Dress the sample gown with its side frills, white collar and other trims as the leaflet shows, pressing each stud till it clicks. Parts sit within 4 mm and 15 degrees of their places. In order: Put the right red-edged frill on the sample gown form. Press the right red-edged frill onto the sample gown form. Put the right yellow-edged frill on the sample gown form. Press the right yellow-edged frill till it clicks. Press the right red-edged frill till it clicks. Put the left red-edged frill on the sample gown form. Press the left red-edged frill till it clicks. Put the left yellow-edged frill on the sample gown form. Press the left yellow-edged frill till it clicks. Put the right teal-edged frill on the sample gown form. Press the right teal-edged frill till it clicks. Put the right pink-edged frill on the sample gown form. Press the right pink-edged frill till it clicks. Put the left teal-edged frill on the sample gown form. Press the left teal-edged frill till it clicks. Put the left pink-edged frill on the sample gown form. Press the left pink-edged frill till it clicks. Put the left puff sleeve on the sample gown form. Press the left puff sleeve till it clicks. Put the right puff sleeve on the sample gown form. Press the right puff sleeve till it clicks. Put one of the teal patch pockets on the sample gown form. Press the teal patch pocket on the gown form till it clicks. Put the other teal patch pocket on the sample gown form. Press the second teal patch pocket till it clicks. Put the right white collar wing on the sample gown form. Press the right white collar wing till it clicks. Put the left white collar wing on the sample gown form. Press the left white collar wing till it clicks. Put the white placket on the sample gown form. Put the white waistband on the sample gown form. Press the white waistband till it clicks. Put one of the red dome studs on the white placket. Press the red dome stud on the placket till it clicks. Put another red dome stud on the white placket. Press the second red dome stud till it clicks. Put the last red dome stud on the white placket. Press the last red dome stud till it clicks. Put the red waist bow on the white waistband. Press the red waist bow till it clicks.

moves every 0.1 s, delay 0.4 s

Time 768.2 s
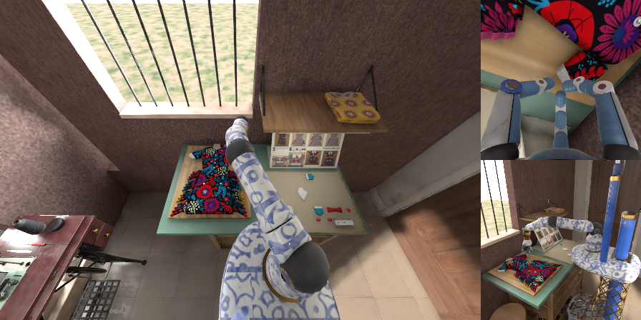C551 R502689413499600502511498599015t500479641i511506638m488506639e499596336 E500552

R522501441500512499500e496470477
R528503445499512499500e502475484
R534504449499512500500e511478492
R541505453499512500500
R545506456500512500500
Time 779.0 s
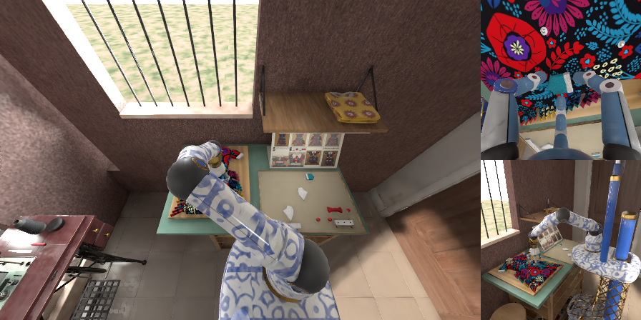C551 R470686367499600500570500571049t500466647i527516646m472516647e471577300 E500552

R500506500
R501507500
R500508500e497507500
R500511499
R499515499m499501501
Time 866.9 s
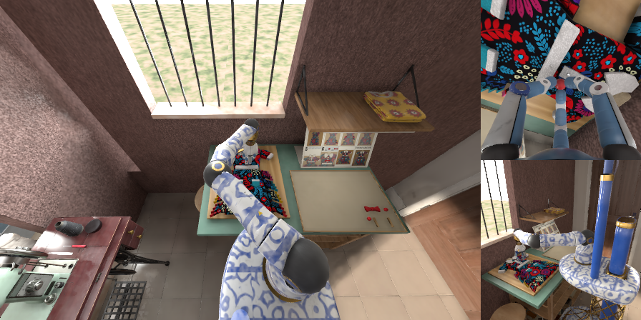C551 R514684400501600499499501600015t500483646i513508646m487507646e482612326 E500552

hold
hold
hold
R500503499
R501507499501500499500
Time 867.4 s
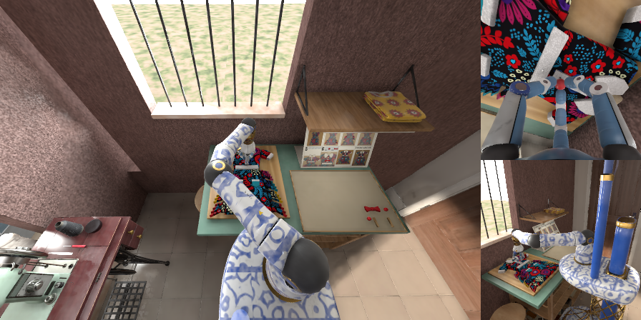C551 R511684402500600500499500600015t500483646i513508646m487507646e482612327 E500552

R501507499
R500505499
R500503500
hold
hold
hold
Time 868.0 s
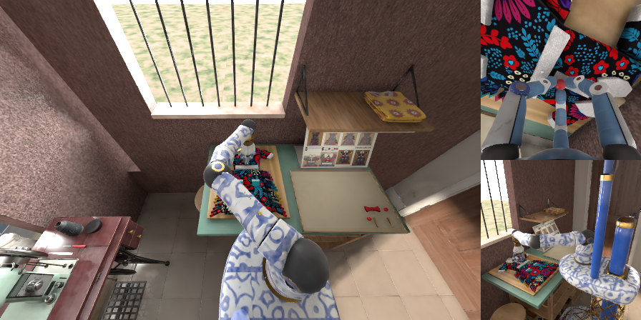C551 R511686402501600501499499600015t500483646i513508646m487507646e481613326 E500552

R500502499t500501500i499499500m501500500
R499503499t500501500i499500500m501500500
Rt500499500i501500500m499500500
R500499500m499500500
R500496500
R500494500
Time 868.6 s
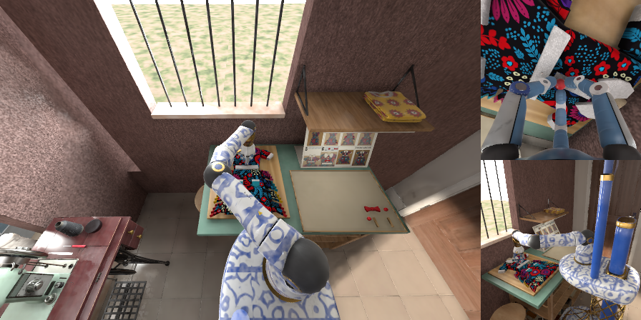C551 R511687402501600501499499600016t500483646i513508646m487507646e481613326 E500552

R501493500i501501500m498501500
R501493500
Rt500499500i502501500
R500498500
hold
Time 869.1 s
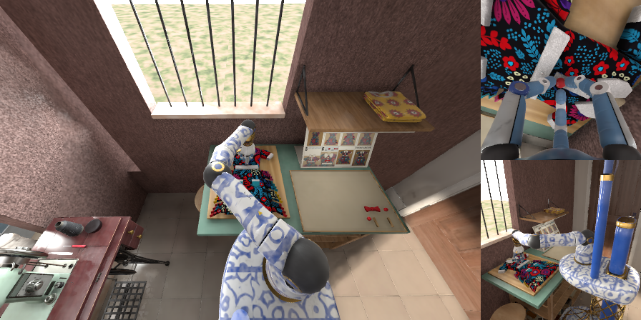C551 R511686402501600501499499600017t500482646i514508646m486508646e481613326 E500552

Rm499501500
Rt500502500i499499500m502499500
Rt500504500i497498500m503498500
Rt500504500
Rt500504500i497498500m504498500
Rt500504500i497498500m504498500
Rt500504500i497498500
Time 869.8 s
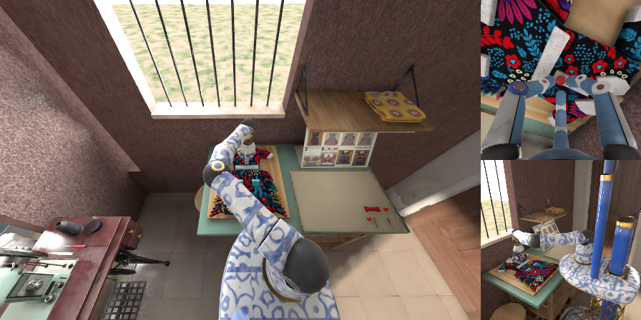C551 R511684402501600501499499600020t500482646i516509646m484509646e481612326 E500552

Rt500504500i497498500m504498500
Rt500504500i496498500m504498500
Rt500504500m504498500
Rt500504500i496498500m504498500
Rt500504500i496498500m504497500
